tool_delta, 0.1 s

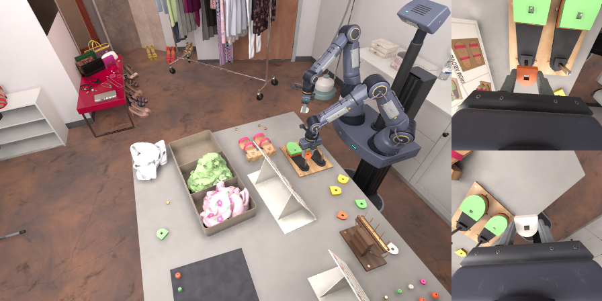R 434 1035 1356, 0 100 0, 35 0 94, 46. L 394 1110 1031, 0 100 0, 95 0 31, 42. Base. Camera 1241, -5 71 70, 100 7 0

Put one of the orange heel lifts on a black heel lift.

R500500500500500500490 L501498513499501499490 B500500500
